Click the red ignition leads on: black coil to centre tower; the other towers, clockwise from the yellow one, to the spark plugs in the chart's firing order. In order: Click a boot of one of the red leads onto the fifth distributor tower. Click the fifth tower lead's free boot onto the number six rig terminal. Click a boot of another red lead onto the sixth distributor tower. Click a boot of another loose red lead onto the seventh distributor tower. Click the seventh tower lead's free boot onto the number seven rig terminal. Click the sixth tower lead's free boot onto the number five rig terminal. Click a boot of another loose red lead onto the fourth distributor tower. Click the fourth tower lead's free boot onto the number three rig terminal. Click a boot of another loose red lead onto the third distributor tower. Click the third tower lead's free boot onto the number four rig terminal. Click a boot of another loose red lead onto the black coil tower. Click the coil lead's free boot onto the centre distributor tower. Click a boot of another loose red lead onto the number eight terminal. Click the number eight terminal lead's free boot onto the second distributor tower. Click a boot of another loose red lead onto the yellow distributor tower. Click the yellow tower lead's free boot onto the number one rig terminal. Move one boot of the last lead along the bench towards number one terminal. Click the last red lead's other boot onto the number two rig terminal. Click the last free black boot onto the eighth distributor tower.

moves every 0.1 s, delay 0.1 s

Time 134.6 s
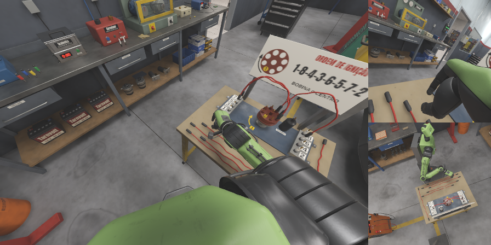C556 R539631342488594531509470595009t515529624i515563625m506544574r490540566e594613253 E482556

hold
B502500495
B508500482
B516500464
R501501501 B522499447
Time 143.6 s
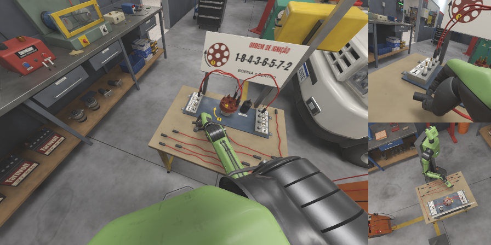C556 R521653356466590529524478595002t515535624i516559625m507544563r490542556e563630253 E482556

R516475516510490482500
R517475517511490481500
R517474518511490480500
R518474518510490479500
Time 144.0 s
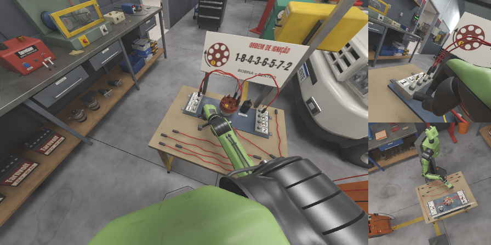C556 R529643363485591538501461592002t516535624i516559625m507544563r490542556e570627259 E482556

R519474519510490477500
R520475520510491476500
R522477521509491475500
R523479522508492474500
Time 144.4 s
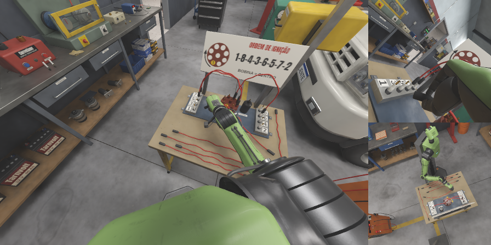C556 R539631373511585552471453583002t516535624i516559625m507544563r490542556e578623267 E482556

R525482524507493473500
R528485526506494472500
R531489527504495472500
R533493528502497472500
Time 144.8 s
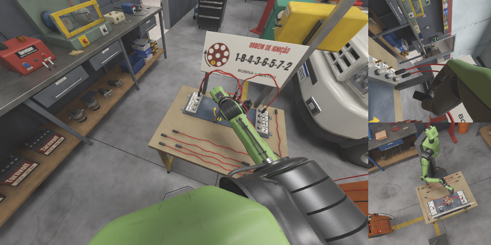C556 R551624383536570562445462575002t517535624i516559625m507544563r490542556e584618274 E482556

R534496528501498472500
R535497527500498473500
R532501524499499478500
R529506521497501484500
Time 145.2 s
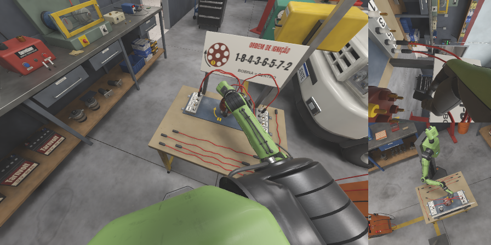C556 R566622394557552564432486572002t517535624i516559625m507544563r490542556e585614281 E482556

R520511515497502492500
R511513510497503498500t500522492m500501499r500501500
R504510504
hold
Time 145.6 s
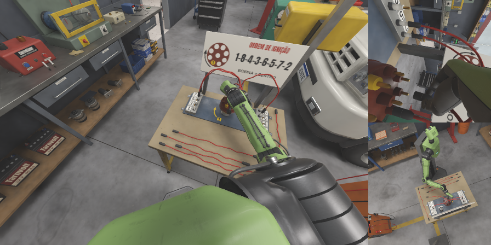C556 R574626400564548559434496575002t516535624i516559625m507545563r490543556e583613286 E482556

hold
hold
hold
hold
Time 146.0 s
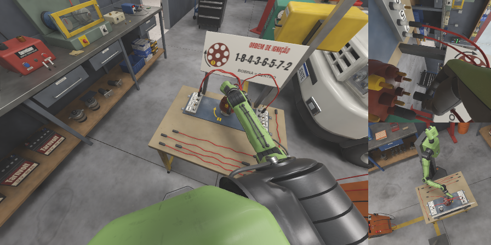C556 R574627400564548559434496575002t516535624i516559625m507545563r490543556e583613286 E482556

hold
R500502499500500500500
R500503498
R500504498
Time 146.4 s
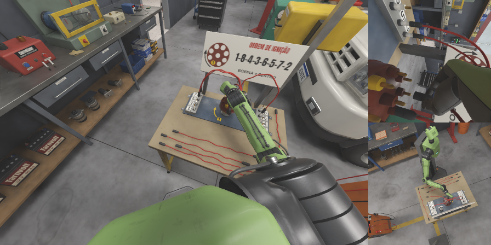C556 R574627400564549559434496575002t516535624i516559625m507545563r490543556e583613286 E482556

R500504499500499500500
R500504500
R500504500
R499504500
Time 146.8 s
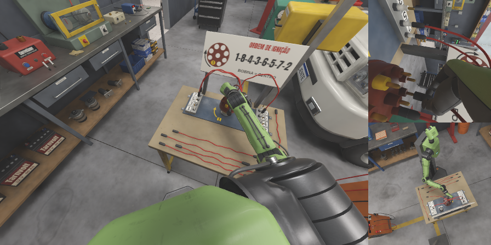C556 R574629400564549560433496574002t516535624i516559625m507545563r490543556e583613285 E482556

R499504500
hold
hold
hold
R500503501498502500500t501526488i505475489
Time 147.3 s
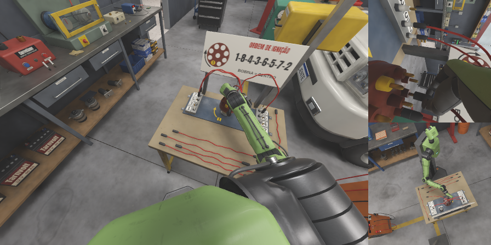C556 R574630400563549560433496574002t516535624i516559625m507545563r490543556e583614285 E482556

R501506502496503500500t501528487i505474488
R501508502495504500500i505473487
R502510501495503500500
R504512500t503526488
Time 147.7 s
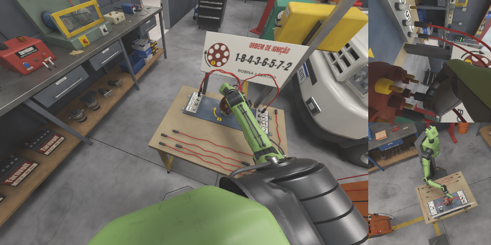C555 R574631401565551555436499577001t514537623i516560625m507545563r490543556e581614287 E482556

R505512499
hold
hold
hold
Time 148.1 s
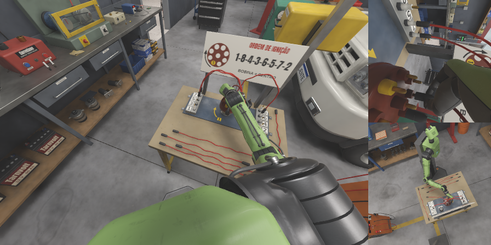C555 R574632401565552555436500577001t513537623i516561625m507545563r490543556e580615288 E482556

Rt505525489
hold
R503506500498501500500t503514495i502483494
R502503501t500501500i500498500
R502501502t499499500i500501500
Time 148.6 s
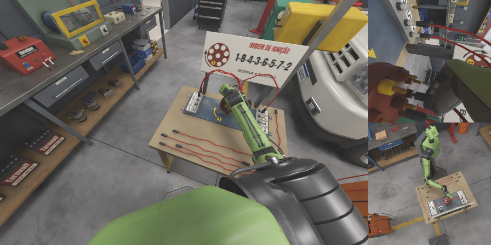C555 R574632401566552555436500577001t513537623i516561625m507545563r490543556e580615288 E482556

R501500502499501500500t500498500i501503500
R501497501t500498499
R500492500500501500500i500502500
R500491500i499500500
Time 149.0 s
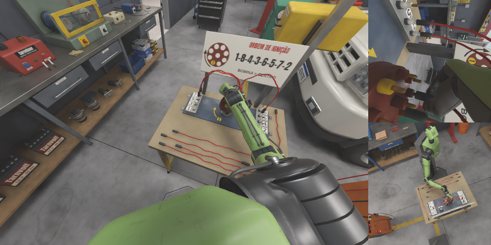C556 R574632400566553553437501578005t513534624i516563626m507545563r490543556e579614288 E482556

R499494500
Rt501498501m500499505r500498504
R500500500t501497501m500499507r500497506
Rm500499505r500497507
